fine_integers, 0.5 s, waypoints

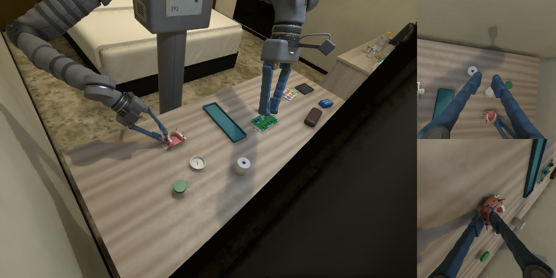R 451 -304 48, 45 56 -69, 6 75 65, 14. L 712 -123 306, 35 -20 -91, -1 -98 21, 22. Camera 896 -529 609, -45 49 -75, 60 79 16
45128,-30378,4771,2998,25404,9271,1385,71203,-12303,30635,28841,425,5301,2200

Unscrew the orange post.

44841,-30698,4388,13394,24228,11622,800,71214,-12272,30624,28844,430,5301,2200
